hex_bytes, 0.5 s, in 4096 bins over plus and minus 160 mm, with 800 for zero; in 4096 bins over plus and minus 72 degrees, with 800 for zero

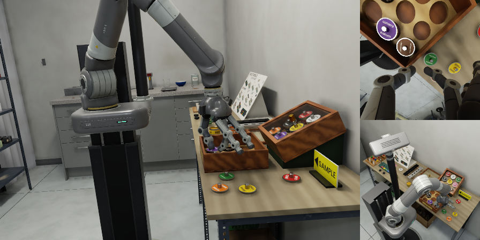R 102 327 968, 1 100 0, 68 -1 -73, 19, tips 0 -23 176, 30 124 157, 0 20 178, -30 124 158. Base. Camera 439, -2 23 97, 100 8 0

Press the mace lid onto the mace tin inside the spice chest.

471B84819806806948DCF800800800800800800800800800800800800800800800
